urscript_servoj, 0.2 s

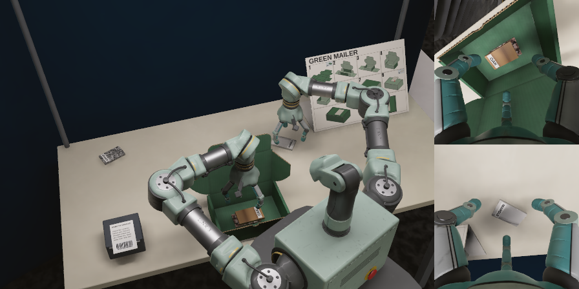R joints 100 52 -101 83 -117 105 150, 545 -369 84, 0 0 -100, 89 46 0, 97, tips 0 -57 146, 49 28 147, -49 28 147. L joints 103 11 -92 108 -111 105 131, 399 -23 129, 0 0 -100, 38 92 0, 97, tips 0 56 147, 49 -28 146, -49 -28 146. Torso joints 251. Base. Camera -395 655 1409, 57 -42 -70, -62 -78 -4
servoj([1.7443, 0.9030, -1.7677, 1.4564, -2.0411, 1.8391, 2.6224]) # right
rq_move(81) # right
set_thumb([0.000, -0.057, 0.146]) # right
set_index([0.049, 0.028, 0.147]) # right
set_middle([-0.049, 0.028, 0.147]) # right
servoj([1.7935, 0.1956, -1.5986, 1.8885, -1.9450, 1.8368, 2.2809]) # left
rq_move(82) # left
set_thumb([0.000, 0.056, 0.147]) # left
set_index([0.049, -0.028, 0.146]) # left
set_middle([-0.049, -0.028, 0.146]) # left
set_torso([0.251])
set_base([0.000, 0.000, 0.0000])

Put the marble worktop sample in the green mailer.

servoj([1.7023, 0.8854, -1.7650, 1.3867, -2.0361, 1.8014, 2.5981]) # right
rq_move(80) # right
set_thumb([0.000, -0.057, 0.147]) # right
servoj([1.7933, 0.1954, -1.5990, 1.8872, -1.9449, 1.8367, 2.2799]) # left
set_index([0.049, -0.029, 0.146]) # left
set_middle([-0.049, -0.028, 0.147]) # left
set_base([0.000, 0.000, 0.0004])
